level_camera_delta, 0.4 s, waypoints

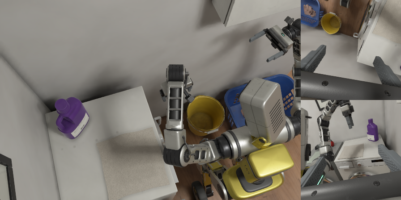R 457 1082 708, -87 8 -48, -48 5 88, 110. L 89 1108 511, 7 99 8, -93 10 -36, 101. Camera 1475, -2 92 40, 100 2 0

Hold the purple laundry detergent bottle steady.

R497500497497503494500 L467518530519481479494
